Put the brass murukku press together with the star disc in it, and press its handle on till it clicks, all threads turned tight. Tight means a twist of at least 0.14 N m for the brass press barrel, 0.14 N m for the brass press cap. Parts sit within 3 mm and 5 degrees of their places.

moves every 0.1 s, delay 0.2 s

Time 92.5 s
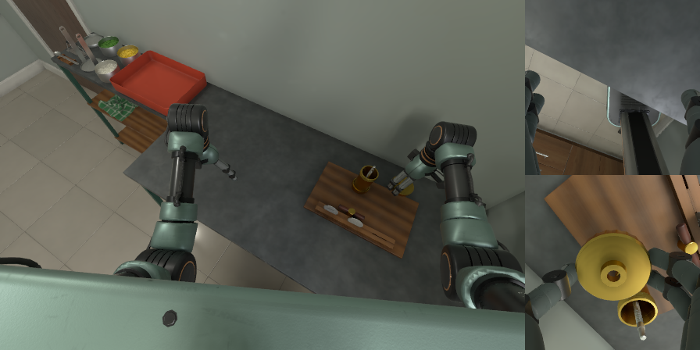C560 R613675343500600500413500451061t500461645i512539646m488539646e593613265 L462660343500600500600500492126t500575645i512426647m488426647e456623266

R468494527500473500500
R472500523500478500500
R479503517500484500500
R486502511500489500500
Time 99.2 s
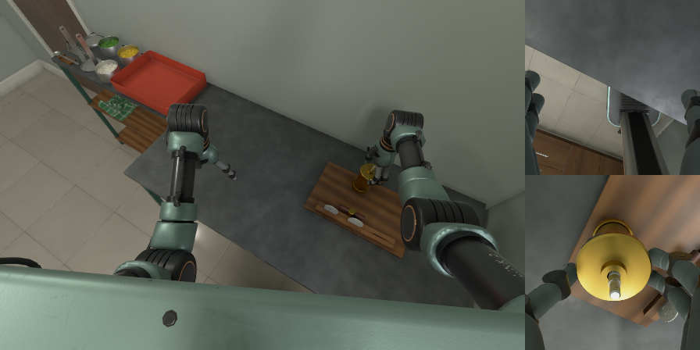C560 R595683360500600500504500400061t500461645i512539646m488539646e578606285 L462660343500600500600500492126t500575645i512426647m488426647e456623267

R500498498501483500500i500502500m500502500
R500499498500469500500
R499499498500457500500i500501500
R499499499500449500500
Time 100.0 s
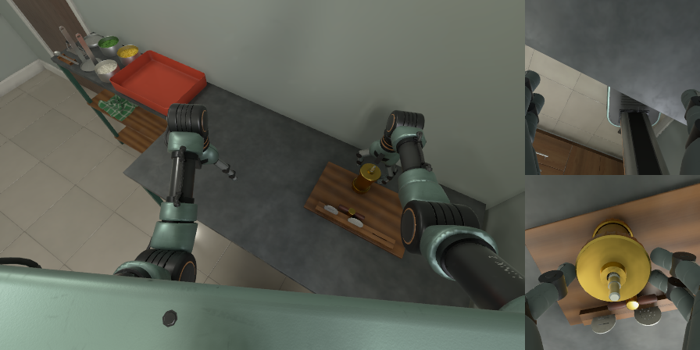C560 R595683360500600500574500433068t500457645i512543646m488542646e578606283 L462660342500600500600500492126t500575645i512426647m488426647e456623266

R499498498500443500500
R499498498500444500500
R500499498500443500500
R500499498500443500500
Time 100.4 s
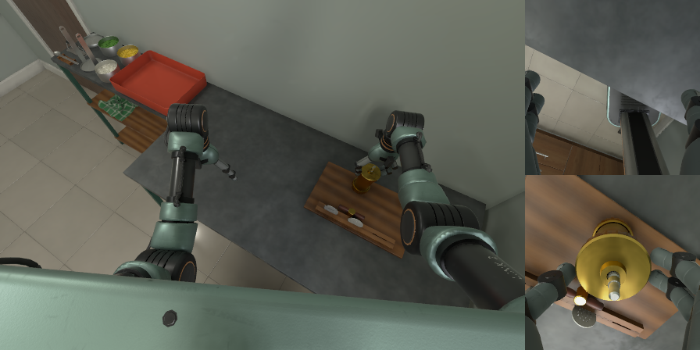C560 R594683359500600500598500517068t500457645i512543646m488542646e578607283 L462660342500600500600500492126t500575645i512426647m488426647e456623266

R500499499500443500500
R500499499500444500500
R500499499500443500500
R500498498500444500500
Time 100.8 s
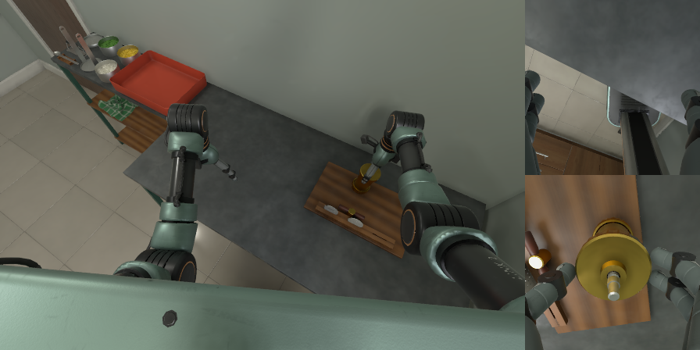C560 R595683359500600500555500584068t500457645i512543646m488542646e578607283 L462660342500600500600500492126t500575645i512426647m488426647e456623266

R500498499500444500500
R500499499500444500500
R500499499500443500500
R500499499500443500500
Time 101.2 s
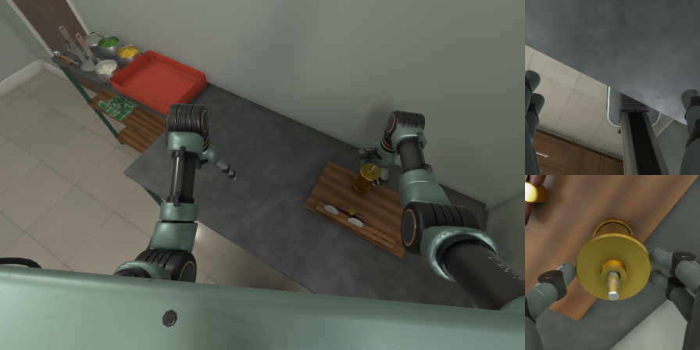C560 R595683359500600500478500598068t500457645i512543646m488542646e578607283 L462660342500600500600500492126t500575645i512426647m488426647e456623266

R500498499500443500500
R500498499500444500500
R500498499500443500500
R499499499500444500500
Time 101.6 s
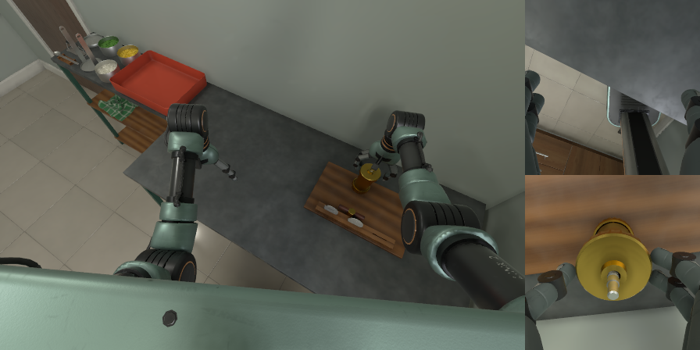C560 R595683359500600500420500560068t500457645i512543646m488542646e578607283 L462660342500600500600500492126t500575645i512426647m488426647e456623266

R499499500500444500500
R499499500500443500500
R499498499501444500500
R499498499500445500500i500499500
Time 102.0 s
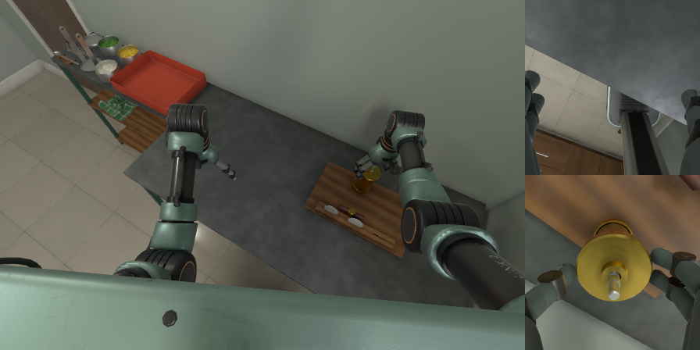C560 R595683360500600500402500482069t500457645i512543646m488542646e578606284 L462660342500600500600500492126t500575645i512426647m488426647e456623266

R499499498500453500500
R499498499500463500500
R499499499500479500500
hold
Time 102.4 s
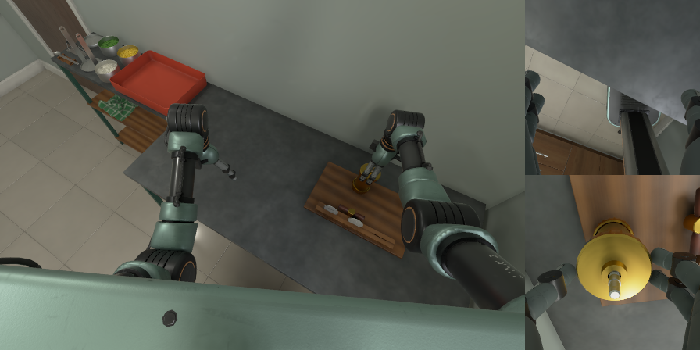C560 R595683360500600500446500416069t500457645i512542646m488542646e578606284 L462660342500600500600500492126t500575645i512426647m488426647e456623266

R499499499500499500500
hold
hold
Rt500504500i500496500m500496500
R500498498500501500500t500505500i500495500m500495500
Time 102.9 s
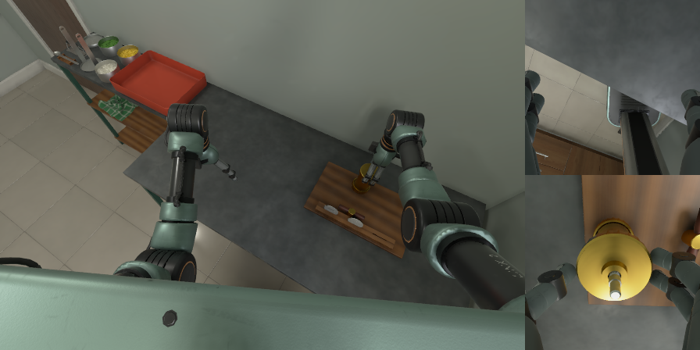C560 R595683360500600500457500410068t500457645i512542646m488542646e578606284 L462660342500600500600500492126t500575645i512426647m488426647e456623266

R500498498500502500500t500505500i500499500m500495500
R500499499501503500500t500501500i500499500m500499500
R500501499501506500500t500513498i500490499m500491499
R500502498500511500500t500526495i500480497m500481497
R500502498500521500500t500534491i500473495m500473495
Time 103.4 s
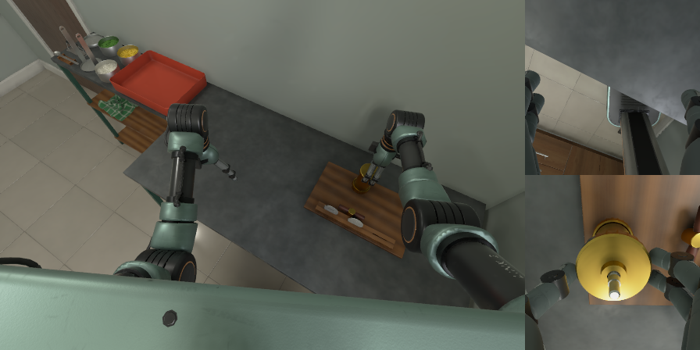C560 R595683360500600500455500411065t500459645i512541646m488541647e578606284 L462660342500600500600500492126t500575645i512426647m488426647e456623266

R500503498500532500500
R500503498500544500500t500534490i500472494m500472494
R500503498500552500500
R499503498500556500500
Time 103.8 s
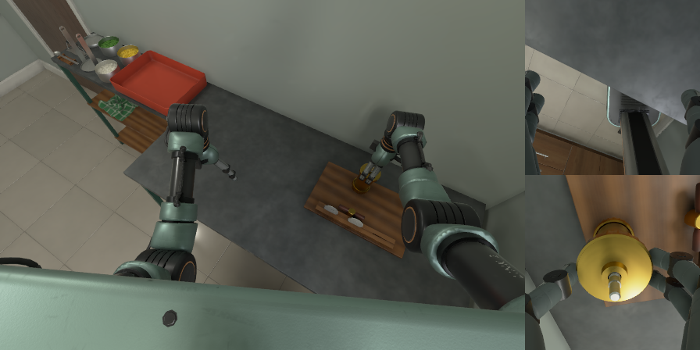C560 R595683360500600500431500427060t500462645i512540646m488540646e579606284 L462660343500600500600500492126t500575645i512426647m488426647e456623266

R499503498499557500500
R499503498499556500500
R499503498500557500500
R499503498500556500500
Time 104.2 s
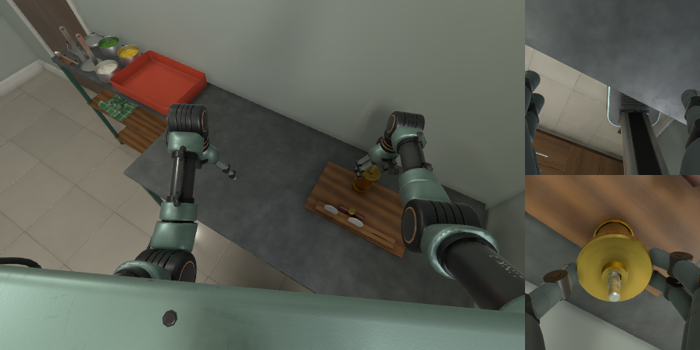C560 R595684360500600500400500495060t500462645i512540646m488539646e579606284 L462660343500600500600500492126t500575645i512426647m488426647e456623267

R499503498500556500500
R499503498500556500500
R499503498500557500500
R499503499500556500500
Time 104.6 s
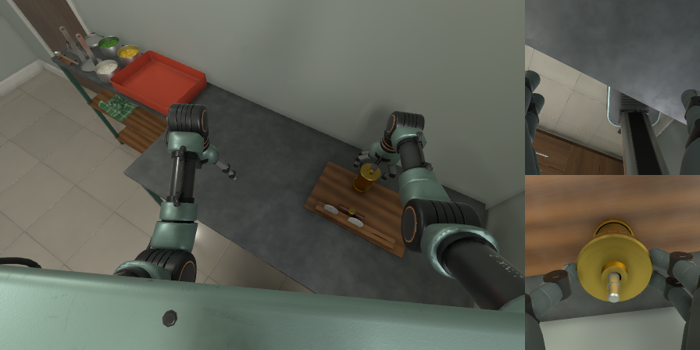C560 R595684360500600500427500568060t500462645i512540646m488539646e579606284 L462660343500600500600500492126t500575645i512426647m488426647e456623267

R499503499500556500500
R499503499500557500500
R499503499500556500500
R499503499500557500500
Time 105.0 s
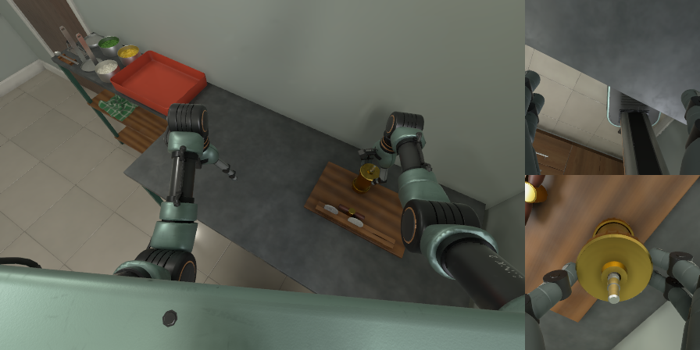C560 R595684360500600500499500600060t500462645i512539646m488539646e579606284 L462660343500600500600500492126t500575645i512426647m488426647e456623267

R500503499500556500500
R500503499500556500500
R500503499500556500500
R500503499500557500500
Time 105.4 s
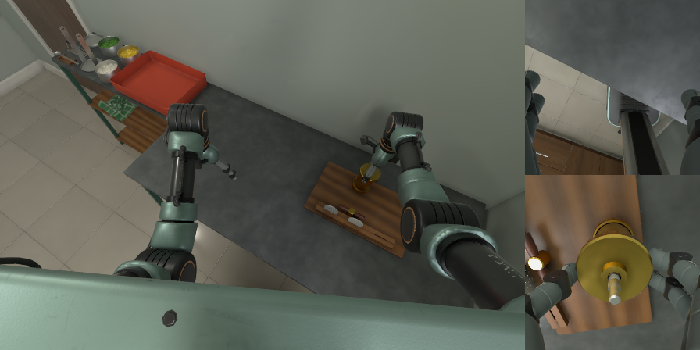C560 R595684360500600500571500570060t500462645i512539646m488539646e578606284 L462660343500600500600500492126t500575645i512426647m488426647e456623267

R500503499500556500500
R500503499500556500500
R500503499500557500500
R500503499500557500500
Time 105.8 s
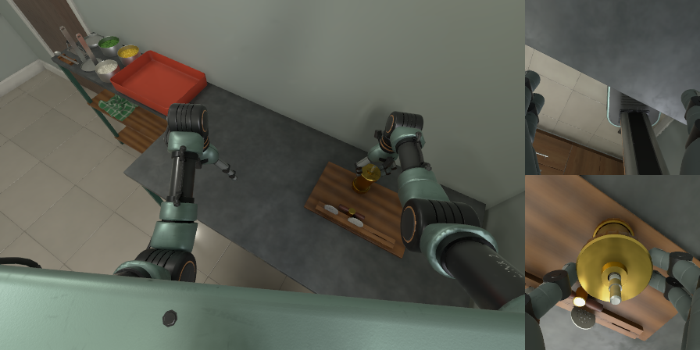C560 R595684360500600500600500508060t500462645i512539646m488539646e578606284 L462660343500600500600500492126t500575645i512426647m488426647e456623267

R500503499500556500500
R501503499500556500500
R501503498500553500500
R500503498500545500500
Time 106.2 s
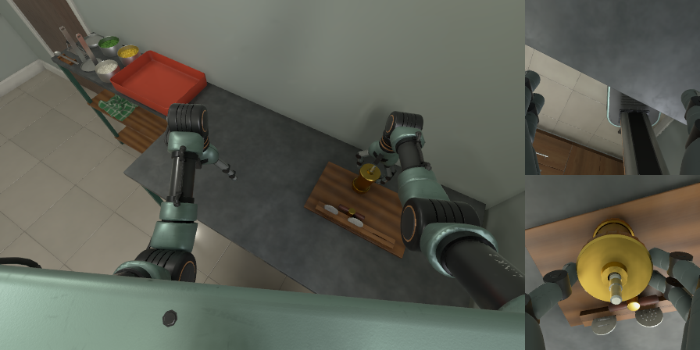C560 R595684360500600500567500426060t500462645i512539646m488539646e578606285 L462660343500600500600500492126t500575645i512426647m488426647e456623267

R500503498500534500500
R500503498500519500500
hold
hold
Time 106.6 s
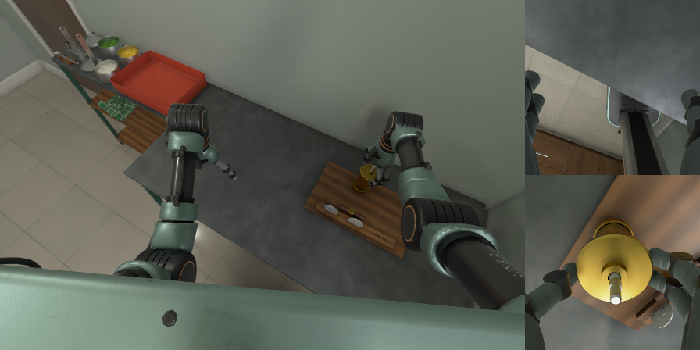C560 R595684360500600500510500400060t500462645i512539646m488539646e578606285 L462660343500600500600500492126t500575645i512426647m488426647e456623266

hold
R500500498t500518496i500486498m500486498
R500498498t500499500i500499500m500499500
R500498498500499500500t500499500i500501500m500501500
R500498498500496500500t500498500i500503500m500503500
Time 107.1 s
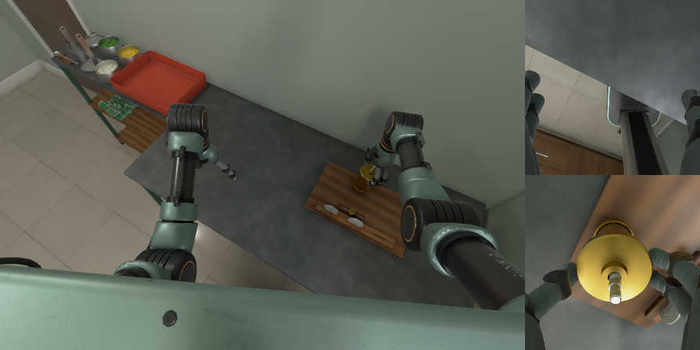C560 R595684360500600500504500400060t500462645i512539646m488539646e578606285 L462660343500600500600500492126t500575645i512426647m488426647e456623266

R500498498500485500500t500498500
R499498498500472500500t500499500i500502500m500502500
R499498499500459500500i500501500
R499499499500452500500i500499500m500499500
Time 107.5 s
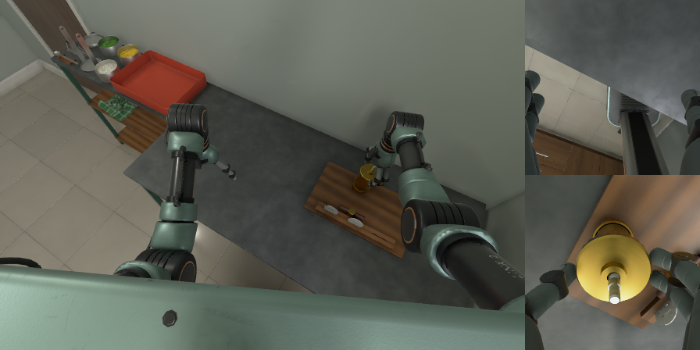C560 R595684360500600500513500401067t500458645i512542646m488542646e578606284 L462660342500600500600500492126t500575645i512426647m488426647e456623266

R499499499500449500500i500499500m500499500
R499499498500448500500
R499498498500448500500
R499498498500450500500
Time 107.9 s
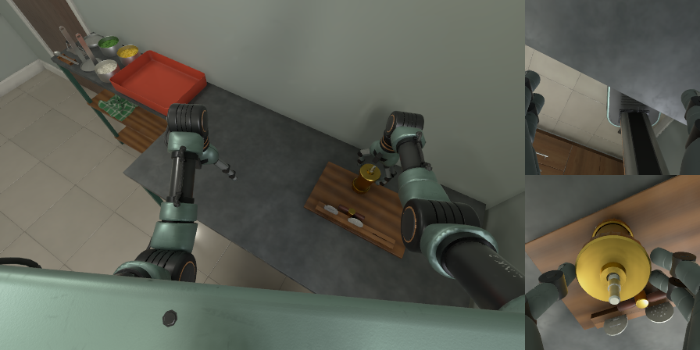C560 R595684360500600500571500429067t500457645i512542646m488542646e578606284 L462660342500600500600500492126t500575645i512426647m488426647e456623266

R499499498500457500500
R499499498500467500500
R500499498500481500500
hold
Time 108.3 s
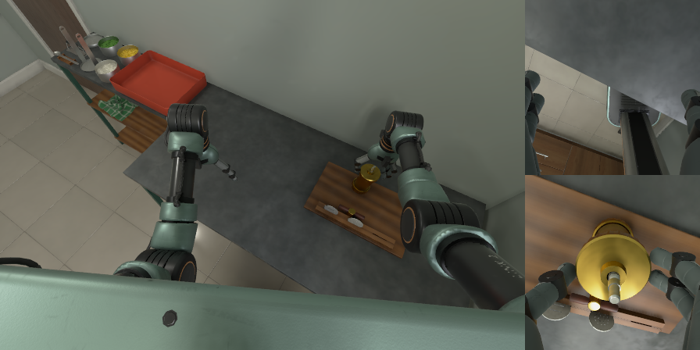C560 R594684360500600500599500485067t500457645i512542646m488542646e578606284 L462660342500600500600500492126t500575645i512426647m488426647e456623266

hold
hold
Rt500505500i500495500m500495500
R499498499500501500500
Rt500500501i500495500m500495500
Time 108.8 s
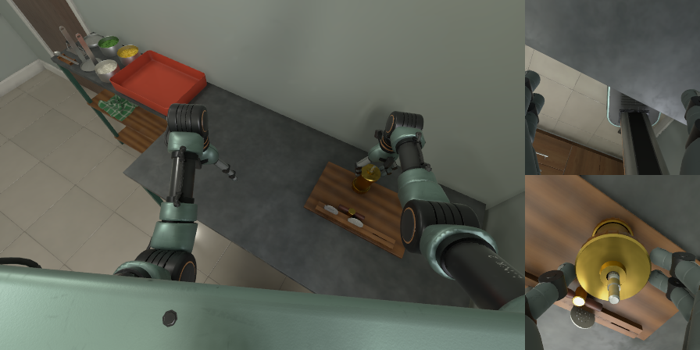C560 R594684359500600500600500508067t500457645i512542646m488542646e578606283 L462660342500600500600500492126t500575645i512426647m488426647e456623266

R499499499500502500500t500506500
R499501499501506500500t500520497i500486499m500486499
R499503499501511500500t500533491i500477496m500477496
R499506498500519500500t500534490i500474495m500474495
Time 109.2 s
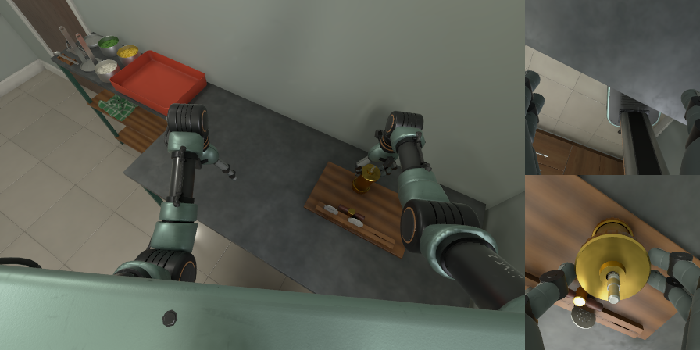C560 R594684359500600499600500507064t500458646i512540646m488540646e578606284 L462660342500600500600500492126t500575645i512426647m488426647e456623266

R500510499500528500500t500535489i500473494m500473494
R500510499500536500500m500472494
R500510498499541501500m500473494
R500510498499540501500
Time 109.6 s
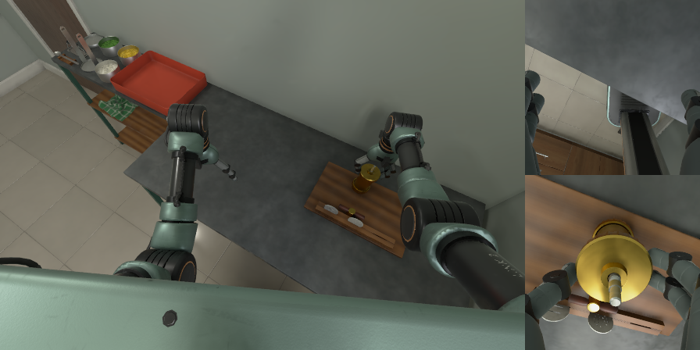C560 R595684361500600500598500480060t500461645i512539646m488539646e579606285 L462660343500600500600500492126t500575645i512426647m488426647e457623267

R500509498500536501500
R500509498500531501500
R500509498500529501500
R500509497500526501500
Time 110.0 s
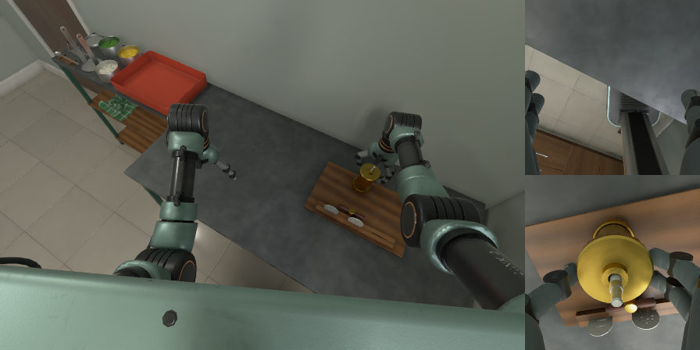C560 R595685361501600500573500432060t500462645i512540646m488540646e579605286 L462660343500600500600500492126t500575645i512426647m488426647e457623267

R500509497500522501500
R500509496499513501500
hold
hold
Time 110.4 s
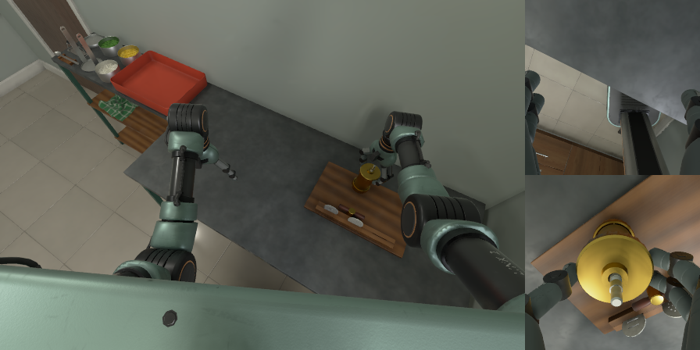C560 R595685361500600500548500412060t500462645i512539646m488540646e579604286 L462660343500600500600500492126t500575645i512426647m488426647e457623267

R499504496t500525494i500479497m500479497
R499499496t500509499i500493500m500493500
R499498496500500500500t500499500i500501500m500501500
R499497496501498500500t500498500i500502500m500502500
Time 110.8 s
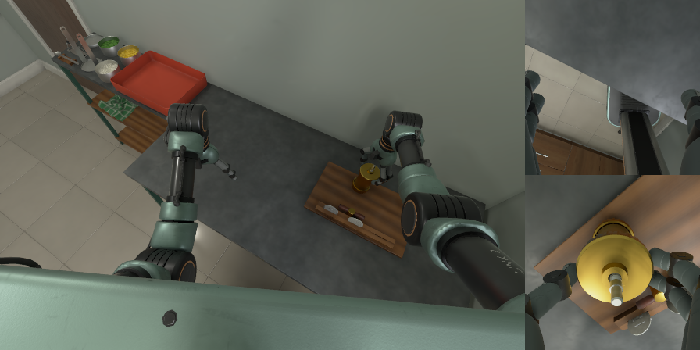C560 R595684361500600500542500409060t500462645i512539646m488540646e579604287 L462660343500600500600500492126t500575645i512426647m488426647e457623267

R499488496501492500500t500498500i500503500m500503500
R499476497500487500500t500498500i500504500m500504500
R500468498500483500500t500499500i500502500m500502500
R500468499500483500500t500497500m500501500
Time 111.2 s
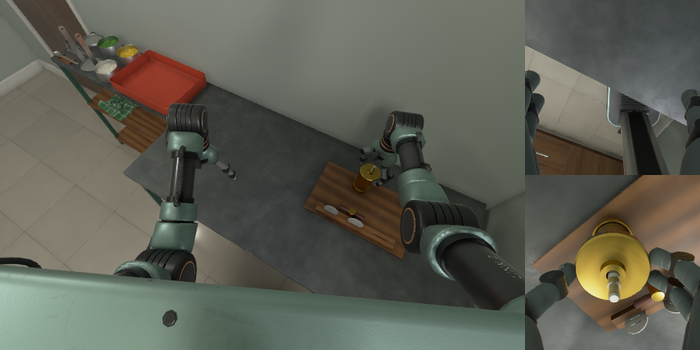C560 R594684359500600500544500410066t500458645i512541646m488541646e578607283 L462659342500600500600500492126t500575645i512426647m488426647e456623265

R500479500500488500500
hold
R500498499
hold
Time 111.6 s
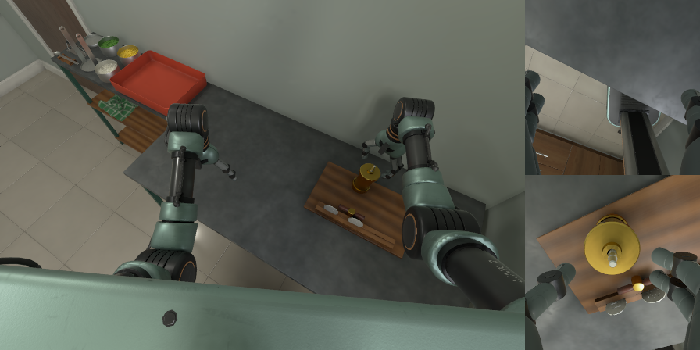C560 R594671360500600500564500423071t500456645i512544646m488544646e579608281 L462659342500600500600500492126t500575645i512426647m488426647e456623266

hold
R497500493500494500500t500505500i500496500m500495500
R494500487500488500500t500513500i500488500m500488500
R490499481500480500500i500488500m500488500
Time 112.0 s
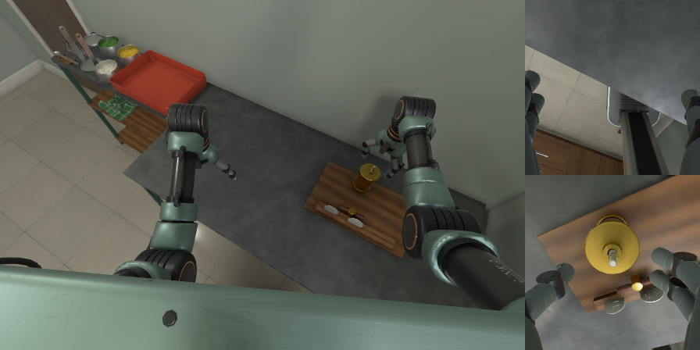C560 R594671360500600500564500424071t500455645i512544646m488544646e579608281 L462660342500600500600500492126t500575645i512426647m488426647e456623266

R487499477500475500500t500512500i500488500m500488500
R485503471500467500500t500511500i500488500m500488500
R484508468500461500500t500504500i500497500m500497500
R484515470500459501500t500514497i500490498m500490498
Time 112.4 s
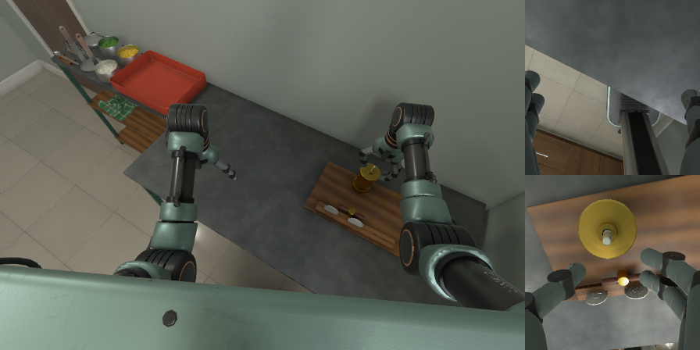C560 R591671353500600500582500443047t500467645i512532646m488532646e578614274 L462660342500600500600500492126t500575645i512426647m488426647e456623266

R485523473500458501500t500501500i500499500m500499500
R488528477500459500500t500511497i500491498m500491498
R490530480500461500500t500497502i500500501m500500501
R491528482500465500500t500505499i500496499m500496499
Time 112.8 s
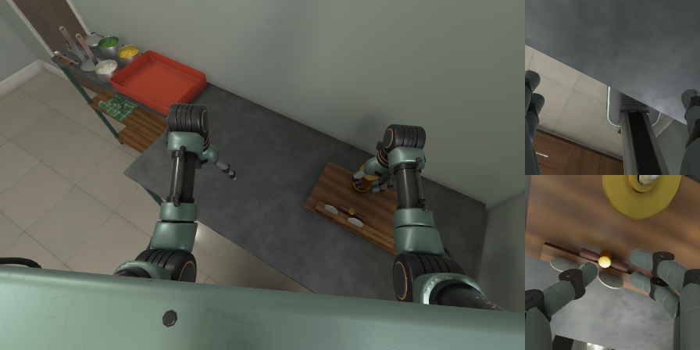C560 R585677341500600500600500497027t500479644i512523646m488523645e575621262 L462660343500600500600500492126t500575645i512426647m488426647e456623266

R492524485500471500500t500495502i500502501m500502501
R494517489500479500500
R496511492500485500500i500502501m500502501
R498505495500492500500
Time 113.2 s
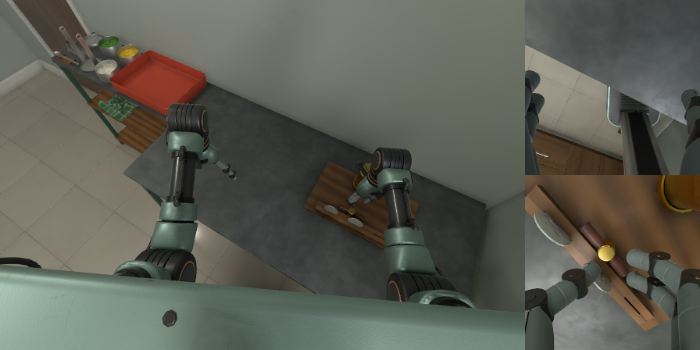C560 R581689334500600500589500545023t500480644i512521645m488521645e572624255 L462660343500600500600500492126t500575645i512426647m488426647e456623266

R499501498500497500500
hold
hold
hold
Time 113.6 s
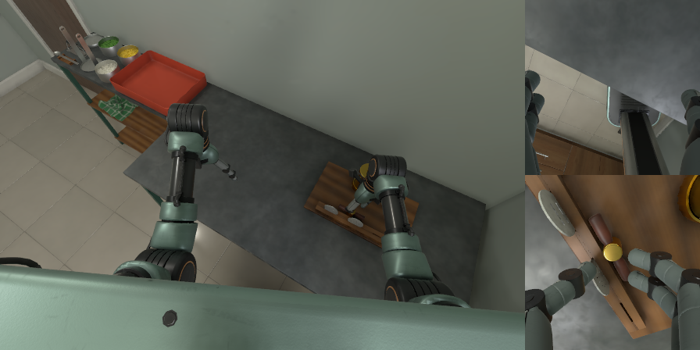C560 R580693332500600500582500557029t500476645i512523646m488522646e571624253 L462660343500600500600500492126t500575645i512426647m488426647e456623266

R500507499
R500514499
R499519499
R499519500
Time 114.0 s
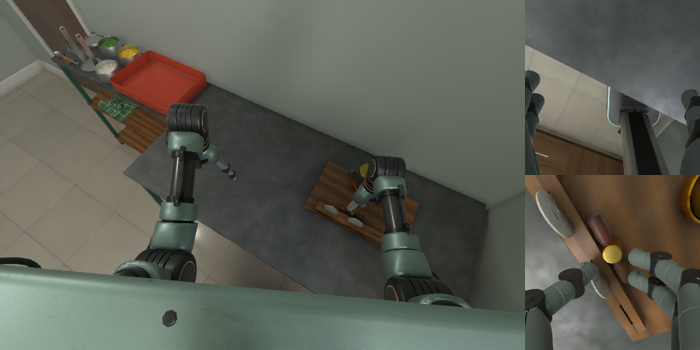C560 R580695332500600500582500557029t500476645i512523646m488522646e571624254 L462660343500600500600500492126t500575645i512426647m488426647e456623266

R500516499
R500510499
R500506499
R500503499
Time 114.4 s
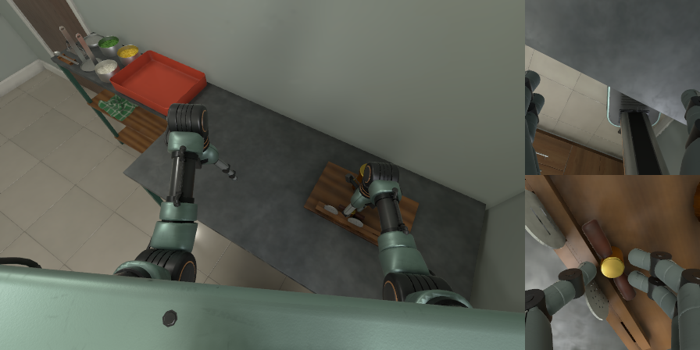C560 R580702332500600499582500557029t500476645i512523646m488522646e570624255 L462660343500600500600500492126t500575645i512426647m488426647e456623266

R500501499
hold
hold
hold
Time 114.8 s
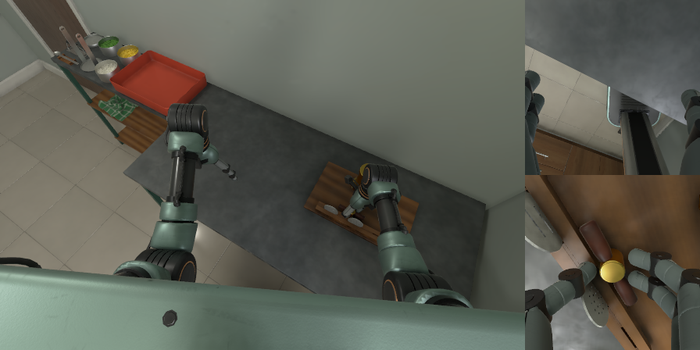C560 R580704332500600500582500557029t500476645i512523646m488522646e570624256 L462660343500600500600500492126t500575645i512426647m488426647e456623266

Rt500505500i500496500m500496500
hold
Rt500505500i500496500m500496500
Ri500496500m500496500
Rt500499500i500496500m500496500
Ri500496500m500495500
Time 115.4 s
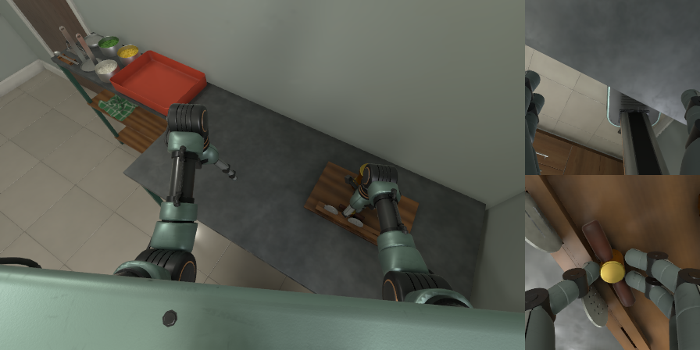C560 R580704332500600500582500557022t500480646i512519646m488519646e570624256 L462660343500600500600500492126t500575645i512426647m488426647e456623266

Ri500496500m500499500
Ri500496500m500501500
Ri500496500
Ri500495500
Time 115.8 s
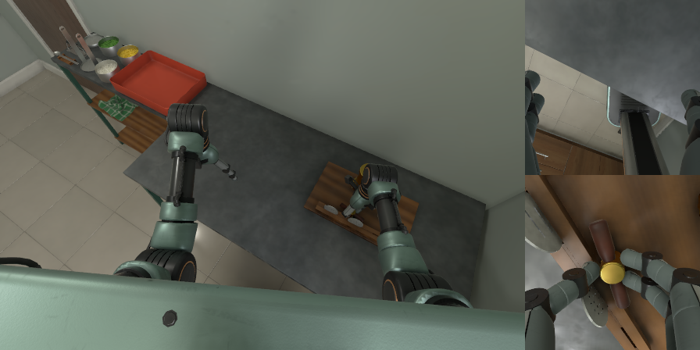C560 R580704332500600500582500557019t500479646i512515646m488516647e570624256 L462660343500600500600500492126t500575645i512426647m488426647e456623266

Ri500498500
Rt500510497i500494498m500493498
Rt500516494i500490495m500488496
hold
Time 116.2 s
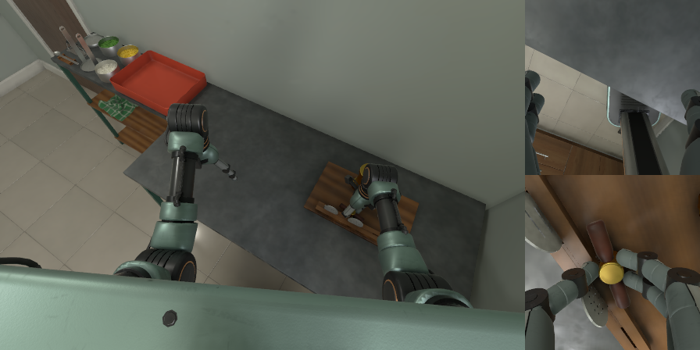C560 R580704332500600500582500557019t500479646i512512647m488518647e570624256 L462660343500600500600500492126t500575645i512426647m488426647e456623266

Rt500515493i500488494m500488495
Rt500518492i500487494m500485494
Rt500519491i500486493m500484493
Ri500486494
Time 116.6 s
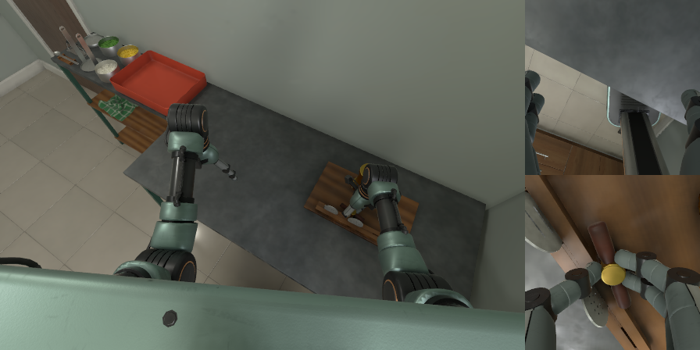C560 R580704332500600500582500557013t500483645i512510646m488515646e570624256 L462660343500600500600500492126t500575645i512426647m488426647e456623266

hold
R500496499t500518492
R500490500
R501483502500501500500
R503476505500503499500
